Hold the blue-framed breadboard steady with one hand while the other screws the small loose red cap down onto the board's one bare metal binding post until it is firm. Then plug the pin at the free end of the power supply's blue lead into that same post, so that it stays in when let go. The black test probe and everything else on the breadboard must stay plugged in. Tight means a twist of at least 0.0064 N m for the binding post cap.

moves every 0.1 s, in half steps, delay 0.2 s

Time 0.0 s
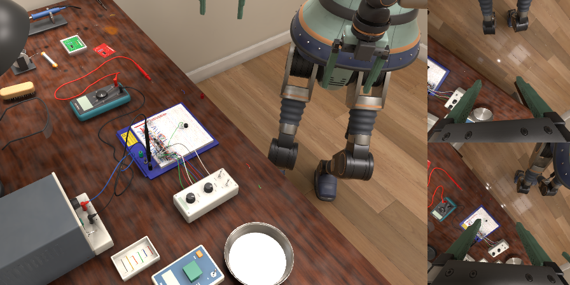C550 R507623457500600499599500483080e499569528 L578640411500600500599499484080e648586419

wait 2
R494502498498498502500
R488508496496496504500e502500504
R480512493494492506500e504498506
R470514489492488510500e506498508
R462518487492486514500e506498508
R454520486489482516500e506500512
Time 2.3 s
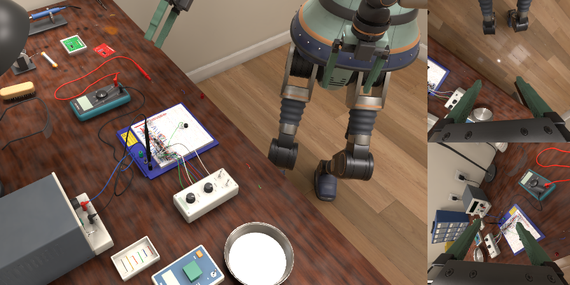C550 R463633444457556429495577564080e508576551 L578640411500600500599499484080e648586419

R532402451472440559500
R549420466480438557500
R559440482486440556500e500524514
R566462496492440554500e497532516
R568488510498442552500e496534514
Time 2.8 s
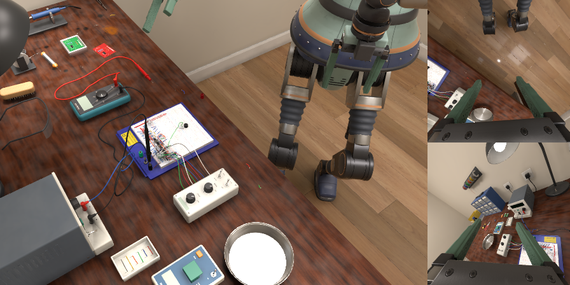C550 R473611433485521403428565525080e509582555 L578640411500600500599499484080e648586419

R561512522504446550500e498526512
R557528532508448546500e498526510
R549544542515452543500e498526508
R536554549519456541500e498524508
R524558553521460537500e498522508
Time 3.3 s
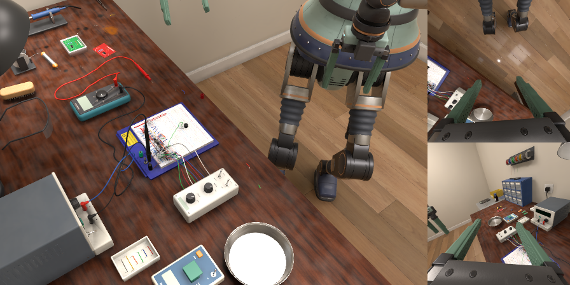C550 R489614440524528407405525483080e508590558 L578640411500600500599499484080e648586419

R514562557523464533500e496516502
R506560556525470529500e498512502
R500558558525474525500e498514502
R494552554523478521500e498518504
R492546550521482517500e496514500
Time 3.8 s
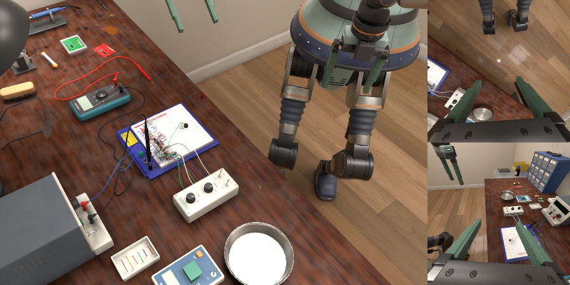C550 R493631455538556426410503456080e508595560 L578640411500600500599499484080e648586419

R490538546520484515500e498512502
R491530540518488513500e498508500
R491524532514490508500e498506500
R493516522510494506500e500500500
R496510512506496504500
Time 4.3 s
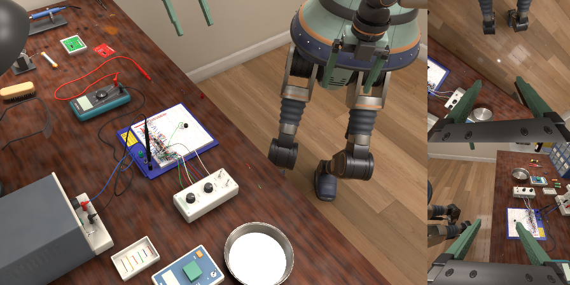C550 R490641467539572442417500444080e508598560 L578640411500600500599499484080e648586419

hold
hold
hold
R500502500 L500502500
R500508500e500512500 L500510500e500508500
R500520500e500526500 L500522500e500522500
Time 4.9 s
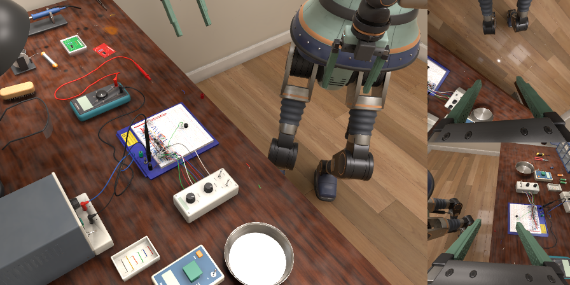C550 R490642468538574445418500443080e508598560 L578640411500600500599499484080e648586419

R500532500e500536500 L500532500e500534500
R500542500e500540500 L500542500e500542500
R500550500e500544500 L500550500e500546498
R500552500e500544500 L500550500e500546498
R500544500e500542500 L500544500e500542500
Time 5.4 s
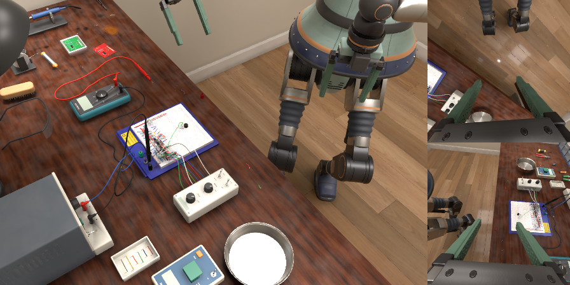C550 R490652468538574445418500443080e507607560 L578650411501600500599499483080e648595419

R500542500e500542500 L500542500e500542500
R500544500e500544500 L500544500e500544500
R500544500e500542500 L500542500e500542500
R500540500e500540500 L500540500e500540500
R500540500e500542500 L500540500e500542500
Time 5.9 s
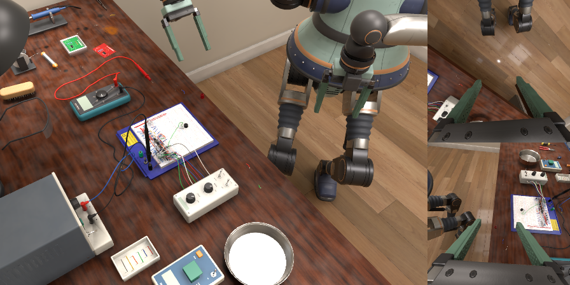C550 R490664468538574445418500443080e507619560 L578662411501600500599499483080e649607419

R500540500e500542500 L500540498e500542500
R500542500e500542500 L500542500e500542500
R500540500e500540500 L500540500e500540500
R500540500e500540500 L500540500e500540500
R500538500e500540500 L500538500e500538500
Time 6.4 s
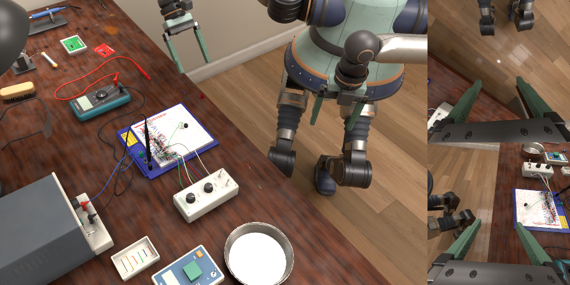C550 R490676468538574445418500443080e507631560 L578674411501600500599499483080e649619419

R500536500e500538500 L500536500e500538500
R500530500e500536500 L500530500e500534502
R500518500e500528500 L500520500e498526502
Re500514500
hold
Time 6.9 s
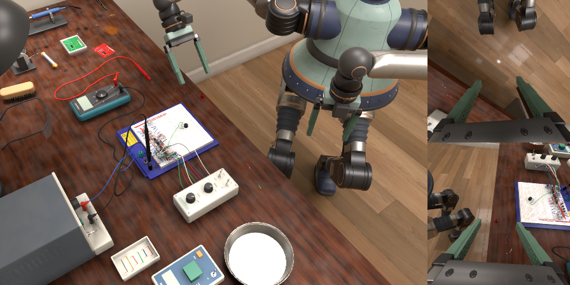C550 R490684468538574445418500443080e507640560 L578682411500600500599499484080e648628419

hold
L500502500
hold
R502502500500500500460 L494502502502498502460
R504506498500500500460 L480502505508488506460
R506510496500500500460 L462500509516478513461
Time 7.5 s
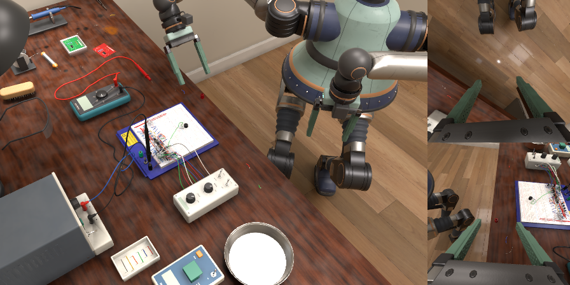C550 R490684468538574445418500443075e508641560 L578682411500600500599500484075e648629419

R508514496502500500460 L442500512521468521500
R510516494 L427502514527460525500
R510518494 L423504515529456527500
R508518494 L421504513529456527500
R508516494 L421502513531456527500
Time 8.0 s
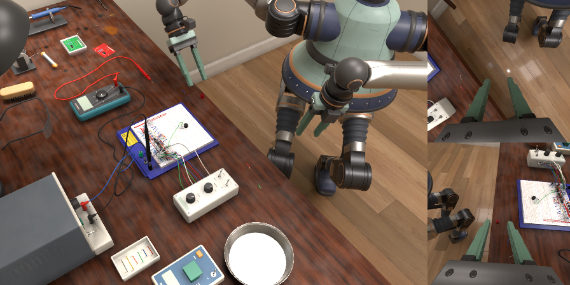C550 R492688467538575446418500443030e507641560 L562683414478596517597519518036e644635418

R508516494 L418504513531454529500
R506516492 L420504511529454529500
R506516492 L422504509529456527500
R506518492 L420506509531454529500
R506516492 L422506507529456529500
